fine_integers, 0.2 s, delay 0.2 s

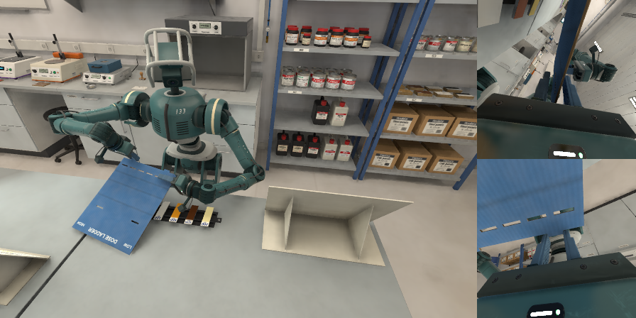R 305 -100 160, -52 7 -85, -19 -98 3, 27. L 373 67 125, -19 -98 3, 42 -5 91, 25. Base. Camera 1051 521 751, -81 -16 -57, -21 98 2
30487,-10031,15989,-29864,3029,8583,2715,37344,6742,12487,15478,1908,-4968,2549,0,0,0

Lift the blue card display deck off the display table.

30490,-10036,15990,-29866,3032,8589,40,37356,6736,12496,15477,1910,-4962,0,-6,-3,-3
